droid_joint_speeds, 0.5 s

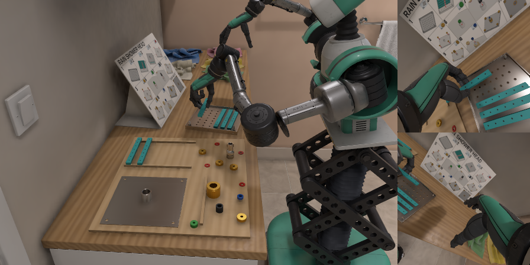R joints 75 99 -35 131 -88 80 -143, 400 -328 239, 0 0 -100, 100 0 0, 96, tips 15 -12 123, 21 106 124, 4 106 125, -13 107 122, -28 104 102. L joints 77 15 -64 100 40 -97 61, 515 -49 91, -7 1 -100, -99 14 7, 11, tips 16 -34 124, 24 -60 125, 7 -59 125, -10 -43 56, -22 -41 51. Torso joints 212. Base. Camera 398 1110 625, 10 -87 -49, -99 -10 -3

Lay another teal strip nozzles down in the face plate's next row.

[0.00, 0.00, 0.00, 0.00, 0.00, 0.00, 0.00, 0.00, 0.000, 0.000, 0.000, 0.000, 0.000, 0.000, 0.000, 0.000, 0.000, 0.000, 0.000, 0.000, 0.000, 0.000, 0.000, -0.13, -0.22, -0.17, -0.09, -0.14, 0.07, 0.12, 1.00, 0.000, 0.000, 0.000, 0.000, 0.000, 0.000, 0.000, 0.000, 0.000, 0.000, 0.000, 0.000, 0.000, 0.000, 0.000, 0.000, 0.000, 0.000, 0.000]
